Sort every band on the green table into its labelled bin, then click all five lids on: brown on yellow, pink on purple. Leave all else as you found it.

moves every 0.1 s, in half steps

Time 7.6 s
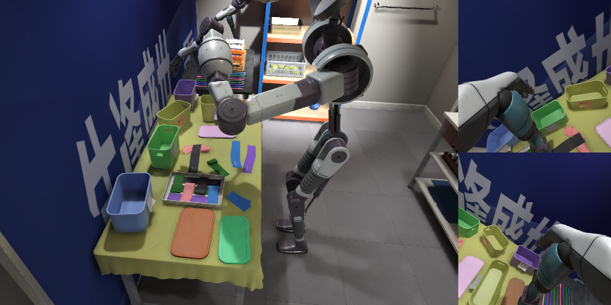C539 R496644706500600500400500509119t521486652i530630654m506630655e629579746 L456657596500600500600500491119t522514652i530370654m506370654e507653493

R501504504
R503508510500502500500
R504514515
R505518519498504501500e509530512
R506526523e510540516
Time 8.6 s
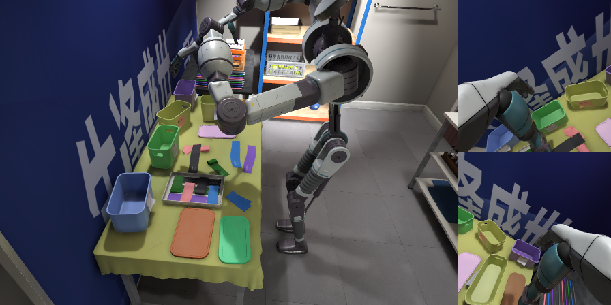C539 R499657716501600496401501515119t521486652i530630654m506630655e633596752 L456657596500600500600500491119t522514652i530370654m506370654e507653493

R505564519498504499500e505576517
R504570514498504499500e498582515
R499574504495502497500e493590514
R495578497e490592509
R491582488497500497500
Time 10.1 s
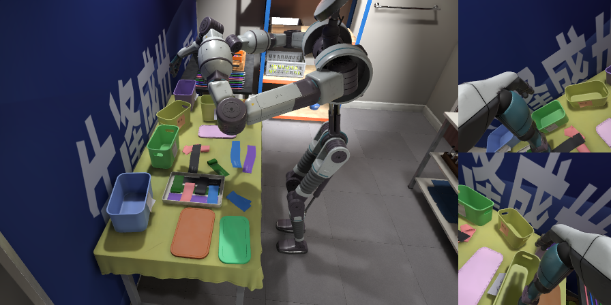C539 R485711687506599490400507506119t521486652i530630654m506630655e608663750 L456657596500600500600500491119t522514652i530370654m506370654e507653493

R465534402503486503500e431556465
R467528401503488503500e432550462
R470522402503488503500e432542462
R471514406505486505500e434534464
R476514411505486505500e439530465
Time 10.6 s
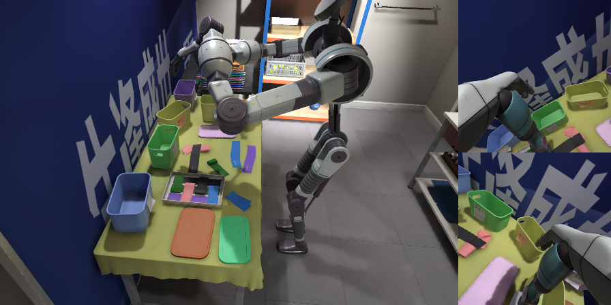C539 R477718663505600494400505494119t521486652i530630654m506630655e590675740 L456657596500600500600500491119t522514652i530370654m506370654e507653493

R480508418505488505500e443524465
R482502426503490505500e450518468
R484504434503492503500e454516469
R487504443503492503500e462512473
R489498451503492503500e467508478
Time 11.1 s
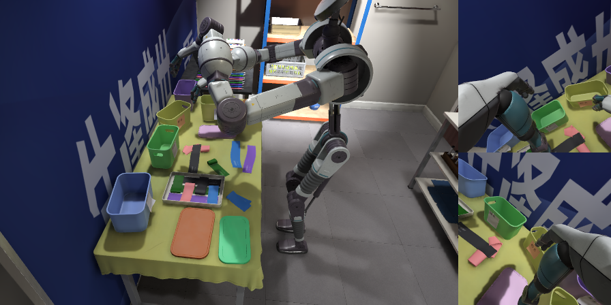C539 R472719645502600498401502485119t521486652i530630654m506630655e577680732 L456657596500600500600500491119t522514652i530370654m506370654e507653493

R494500460503494503500e474506482
R495500472e482504486
R497498482501498502500
hold
hold
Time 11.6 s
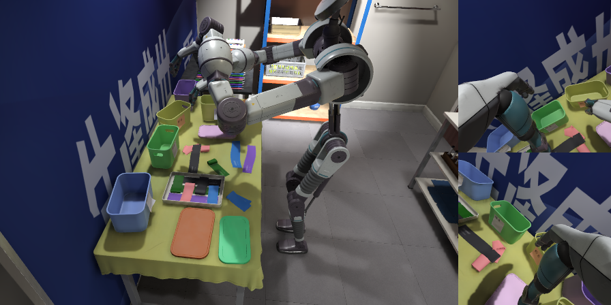C539 R471719638500600500402500482119t521486652i530630654m506630655e572681729 L456657596500600500600500491119t522514652i530370654m506370654e507653493

hold
hold
L504518484t500499500i500501500m500501500
L512540466t500496501i500504501m500504500
L519564445t500493501i500507501m500508500
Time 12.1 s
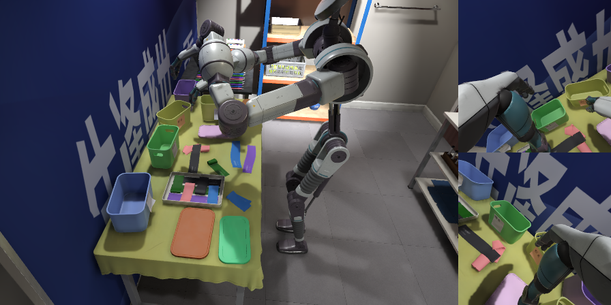C539 R471719638500600500402500482119t521486652i530630654m506630655e573681729 L457661593500600500600500491119t522512652i530372654m506371654e509655490

L523576432t500491501i500509501m500510500
L524584425t500490500i500510500m500511500
L525588425t499489500i500510500m500511500e558542416
L526588427t499489500i500510500m500511500e563534417
L526588427500498500500t500489500i500511500m500511500e567532418
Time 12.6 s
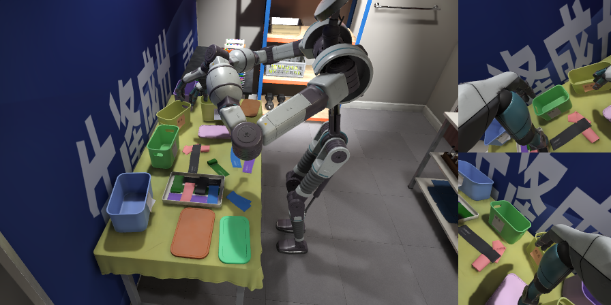C539 R471719638500600500402500482119t521486652i530630654m506630655e573681729 L463682575500600500600500491089t521497653i530387655m506387654e523667469

L526586427t500489500i500511500m500511500e570528421
R500500500 L525588425t500488500i500511500m500511500e575524424
L525588425t500489500i500510500m500511500e577518425
L524586425t500490500i500511500m500511500
L525590425t500491500i500511500m500512500
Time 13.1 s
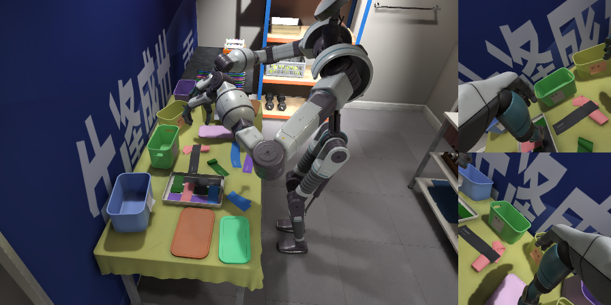C539 R471719638500600500402500482119t521486652i530630654m506630655e573681729 L470704556500600500600500492056t521480653i530404655m506404654e542672450

L526588427t500491500i500511500m500512500
L526586427500498500500t500491500i500511500m500512500
L525588425t500491500i500506500m500505500
L525588425t500491500i500506500m500505500e571484448
L524588425t500496499i500505499m500502499e568478451
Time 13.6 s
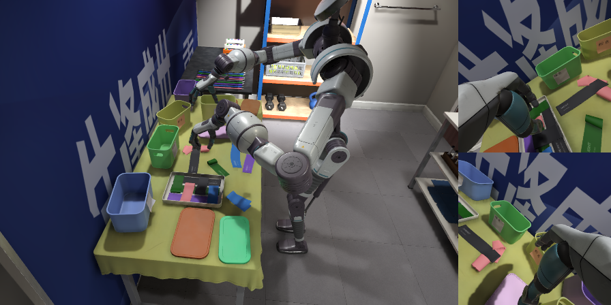C539 R471719638500600500402500482119t521486652i530630654m506630655e573681729 L476727537500600500600500492029t521467653i530418655m506418655e562672435

L524588425t502481494i500516495m500509497
L525588425t500499500i500501500m500501500
L525586425t500499500i500501500
L525586425500498500500t501490497i500506498m500503499
L524584427t500503502i500497501m500499501
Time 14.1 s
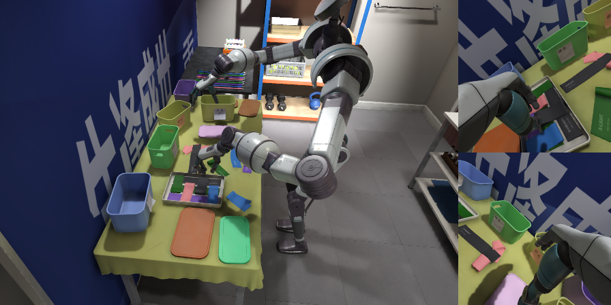C539 R471719638500600500402500482119t521486652i530630654m506630655e573681729 L483749518500600500600500493015t522459651i530426653m506422654e577667426

L524580434t499504502
L517562448
L513544463
L506522482i500499500
Lt500501500
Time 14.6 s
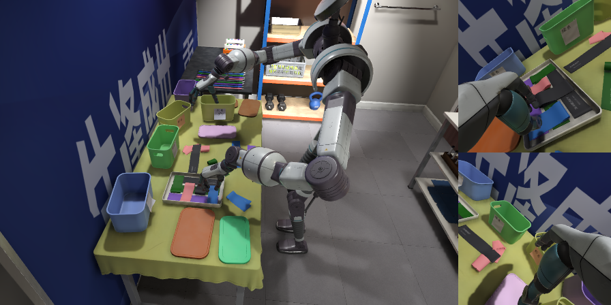C539 R471719638500600500402500482119t521486652i530630654m506630655e573681729 L487763506500600500600500493021t521463653i530421655m506421655e584665423

hold
hold
L501518504
L500536506e492516508
L500550508502500499500
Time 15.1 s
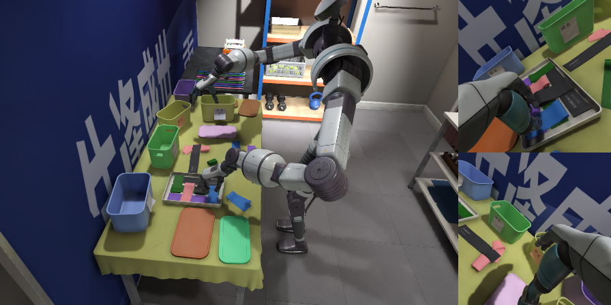C539 R471719638500600500402500482119t521486652i530630654m506630655e573681729 L487767506500600500600500493022t521463653i530421655m506421655e583667424

L497544505
L501536504
L500520500
L498508501
hold
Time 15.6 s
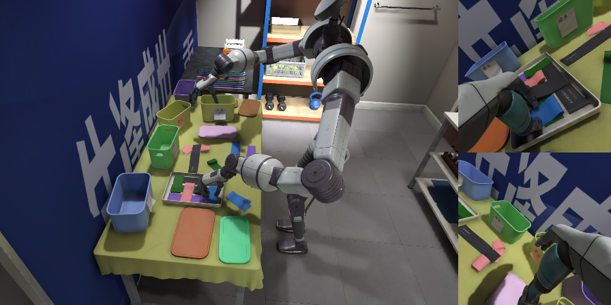C539 R471719638500600500402500482119t521486652i530630654m506630655e573681729 L487774507500600501600500493022t521463653i530421655m506421655e582671426

hold
hold
L500504500
L500508500m500499500
hold
hold
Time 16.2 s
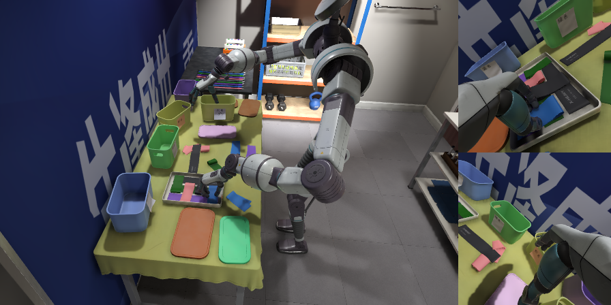C539 R471719638500600500402500482119t521486652i530630654m506630655e573681729 L487774507500600500600500493022t521464653i530421655m506421654e582672426

Lt501499500m499498501
hold
Lt501497500i500502500m500500501
Lt501494500i500505500m500504501
L499504498
Lt501493499i500505500m500505500
L502506499t500499500i500506500m500500499
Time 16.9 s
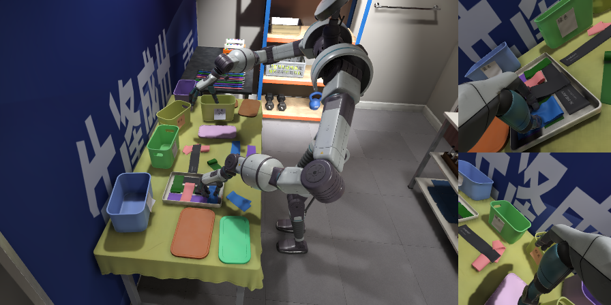C539 R471719638500600500402500482119t521486652i530630654m506630655e573681729 L487774507500600500600500493014t522459654i530426655m506424655e582672426

Li500506500
Lt500501500i500507500
Lt501491497i500508497m500503499
Lt503471489i499521491m501510497
Lt506454478i499532484m501516494
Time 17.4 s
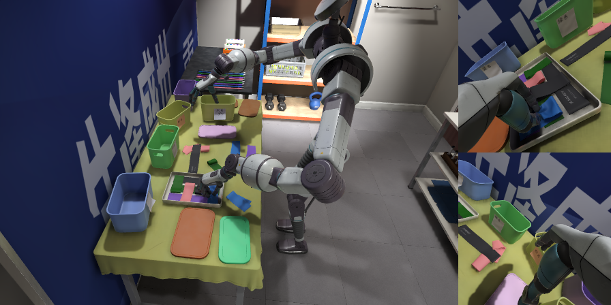C539 R471719638500600500402500482119t521486652i530630654m506630655e573681729 L487775507500600501600500493001t523451651i529432654m506428653e582672426

Lt506455475i499532483m501516493
hold
Lt506458476i499533483m500508496
hold
R501502498t500501500i500499500m500499500 L500502500t506458476i499535482m500508497
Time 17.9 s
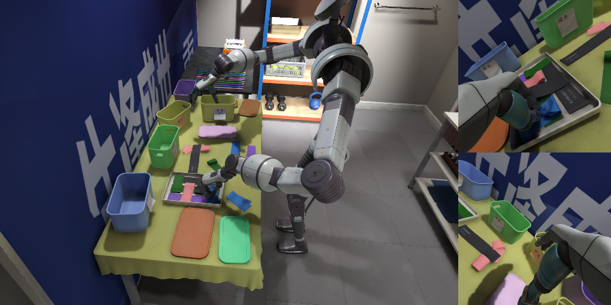C539 R471719638500600500402500482119t521486652i530630654m506630655e573681729 L487774507500600501600500493000t523448651i530432655m506436650e583672426

R513510488t500504501i500496501m500495500 L502482499t505457475m501508496
R529520476t500508501i500492501m500492500 L502456499i498536481m501508496
R549534460500502500500t500510501i500490501m500489500 L500424500t506456474m501508496
R565544448t500511500i500489500m500489500 L500402500i499536481
R575550439500504500500t500511500i500490500m500489500 L502388499t506455474i498536481
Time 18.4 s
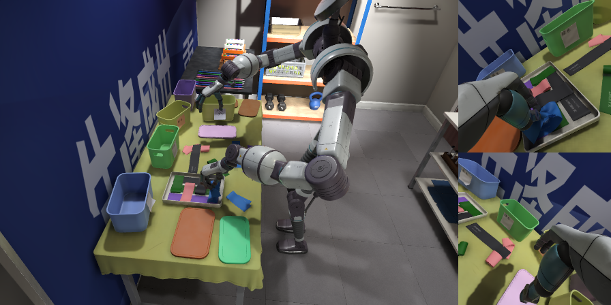C539 R482727629500600500401500483097t522499653i530616655m506617654e575686727 L487758507500600501600500493000t523449651i530433655m507438650e584665423

R576550436t500511500i500490500m500489500 L499384498m500508496
R576552436500502500500t500511500i500490500m500489500e512544476 L498386499i498536480
R576554436500502500500t500511500i500489500m500489500e512544474 L491386498t506454473i498537480m500509496
R574552437500504500500t500511500i500489500m500489500e512548468 L478390494t506453473
R574550437t500511500i500489500m500489500e513552463 L461394488501500502500
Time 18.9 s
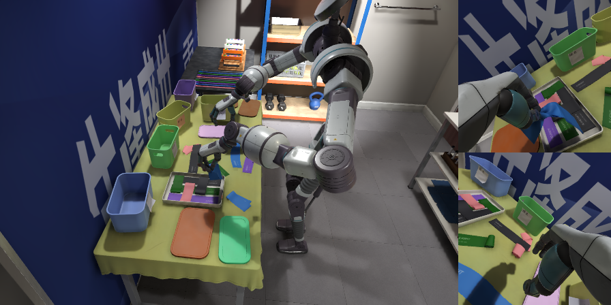C539 R501739613499600500401499487064t522516653i530600655m506600655e579698721 L484729506499600501600501493000t524449652i530434655m508438651e585651418

R576554436501502498500t500510500i500489500m500488500e516554460 L443406482501500504500i498538480
R576554436499502498500t500509500i500489500m500488500e518554458 L430418477502500506500m499509495
R574550437500504500500t500509500i500489500m500489500e522554457 L414428473500498508500t506452472
R577554438t500509500i500489500m500489500e523556455 L409442470501498510500
R576552436500502500500t500509500i500494500m500495500e524554452 L403446470501498510500t506451471i498538479m501508495e466506513
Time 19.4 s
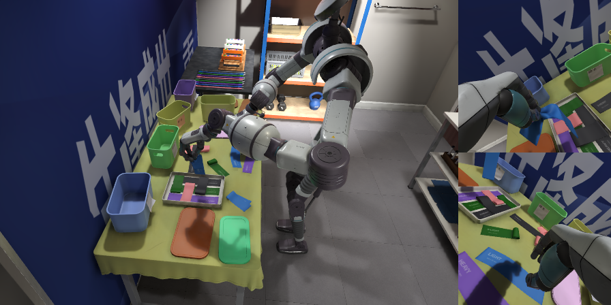C539 R521753597500600500401500489033t521529653i530583655m506583655e584712710 L464710500493600501600507494000t523449653i529435656m505440651e580649420

R576552436500504500500t500509500i500495500m500495500e526554450 L403446470501500510500
R573548439t501509498i500491498m500496499 L403444470501500510500
R568548445t500499500i500498500m500499500 L405448470501498510500
R553536457500502500500t499500500m500499500 L403446470501498510500
R537526469t500507498i500496499m500497499 L403448470501498510500
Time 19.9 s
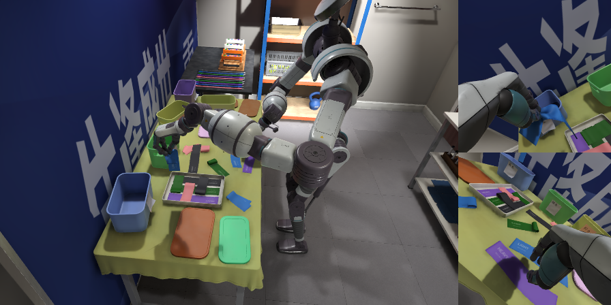C539 R537764583499600500400499492023t521535653i530578655m506579654e591724698 L439696492486599502599514495000t523449653i530435656m506440651e569652425

R521516484t502523493i500485495m500492497 L401452471501498510500
Rt500500501i500501500m500501500 L401456471501498512500
Rm500503501 L399462469501498512500e445508533
L396468468499498511500e442506538
R500500500i500504501 L398474467499498511500e440508541
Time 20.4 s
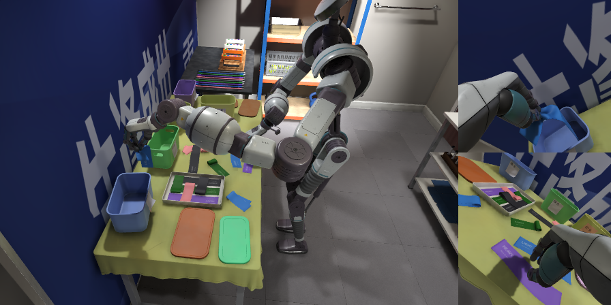C539 R539765582499600500400499492020t521538653i530578654m506579654e593726696 L412685484478597503597522496000t523449653i530435656m506440651e555655433

L403482470501498510500e443508542
L423492475500498508500
L443490482500500508500
L473498491
L491500496
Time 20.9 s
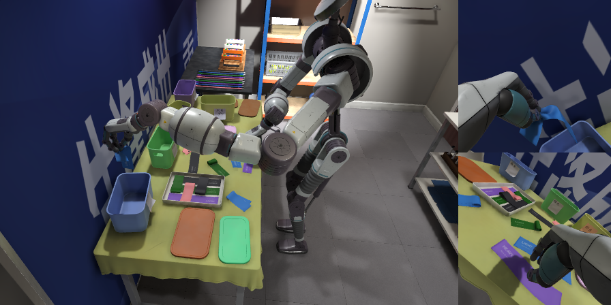C539 R539765582500600500400500492021t521537654i530579655m506579654e593726696 L397683480473596504596527497000t523449653i530435656m506440651e544656441

hold
hold
L500502500498498501500
hold
hold
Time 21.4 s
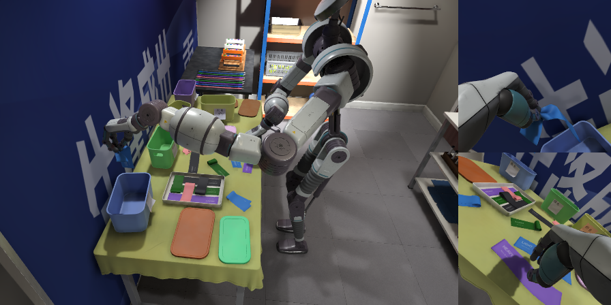C539 R539765582500600500400500492021t521537654i530579655m506579654e593726696 L397683479473596503596528497000t523449653i530435656m506440651e544657441

hold
hold
R501518502e501498504 L500524500499500498500
R501536504e505498505 L500552500
R499550504e512502505 L498586501500500494500
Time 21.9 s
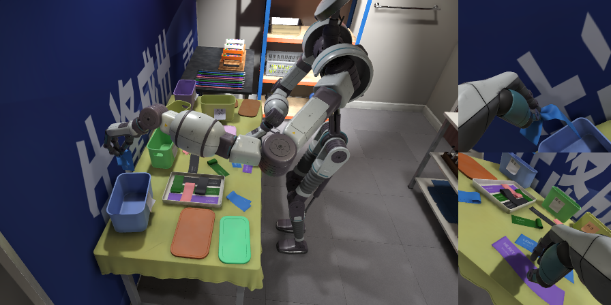C539 R539770582500600500400500492021t521537654i530579655m506579654e593726697 L397690480474596502596526497000t523449653i530435656m506440651e544658442

R499546504e514502505 L498602499500500492500
R501534502 L500614500500500492500
R501520502 L500616500498500494500
R500510500 L500616500498500492500
L498618499498500492500e490534523
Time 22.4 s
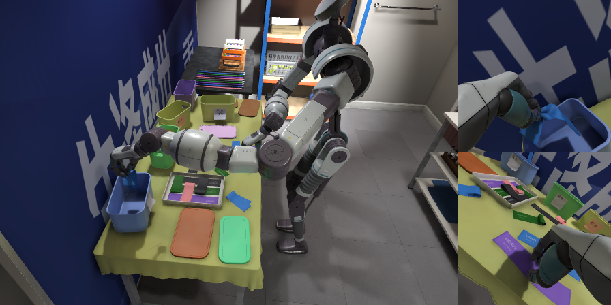C539 R539775583500600500400500492021t521537654i529579655m506579654e595726697 L397719479481598502598519497000t523449653i530435656m506440650e544667446

L496618501498500492500e488532526
Rt501500499 L498616499498500492500
Ri501501500 L498612501498500492500
L499606498498498492500t506452472i498537480
Rt501501500 L498580501t503464482i499526487m501501498
